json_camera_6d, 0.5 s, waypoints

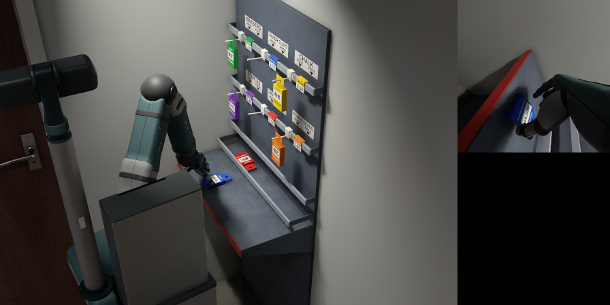R -72 88 2080, 52 63 58, -24 -55 80, 46, tips 15 5 124, 15 89 126, 6 43 74. Base. Camera 1287, -3 -82 -57
{"arm": {"position": [-0.072, 0.088, 2.080], "rotation": [-0.821, 0.556, 0.130, -0.243, -0.547, 0.801], "gripper": 0.046, "thumb": [0.015, 0.005, 0.124], "index": [0.015, 0.089, 0.126], "middle": [0.006, 0.043, 0.074]}, "base": [0.000, 0.000, 0.000]}

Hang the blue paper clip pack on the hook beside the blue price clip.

{"arm": {"position": [-0.059, 0.104, 2.095], "rotation": [-0.816, 0.560, 0.144, -0.233, -0.546, 0.805], "gripper": 0.046, "thumb": [0.015, 0.006, 0.124], "index": [0.015, 0.089, 0.126], "middle": [0.006, 0.044, 0.073]}, "base": [0.000, 0.000, 0.000]}
